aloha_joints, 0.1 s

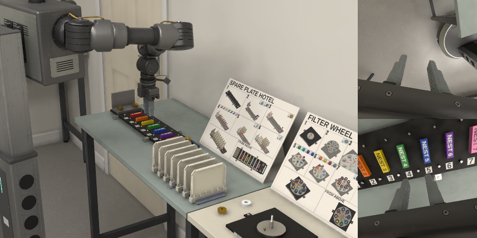R joints 86 22 -111 110 -69 -12 7, 445 -156 108, 1 0 -100, -18 -98 0, 30. L joints 107 61 -122 126 -71 -3 -70, 394 390 198, 0 0 -100, -68 -73 0, 40. Torso joints 881. Base. Camera -912 -1887 947, 62 70 -37, 75 -66 0
[1.862, 1.056, -2.129, 2.207, -1.244, -0.060, -1.224, 0.36, 1.497, 0.380, -1.943, 1.914, -1.211, -0.205, 0.118, 0.27, 0.881, 0.000, 0.000, 0.000]

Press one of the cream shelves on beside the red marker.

[1.859, 1.054, -2.130, 2.207, -1.242, -0.064, -1.221, 0.36, 1.539, 0.547, -1.997, 2.084, -1.191, -0.235, 0.105, 0.27, 0.882, 0.000, 0.000, 0.000]
